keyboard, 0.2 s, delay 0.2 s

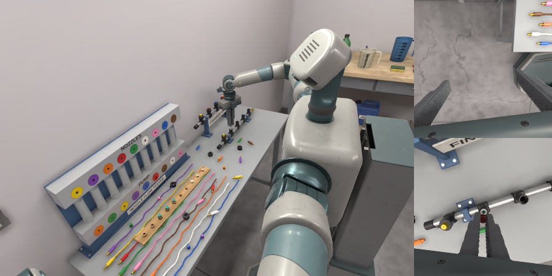R 78 774 1245, 0 100 -1, 85 0 52, 11. L -289 615 141, 0 100 0, 40 0 91, 128. Base. Camera 876, -5 57 82, 100 9 0

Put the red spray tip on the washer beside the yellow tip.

R> x2
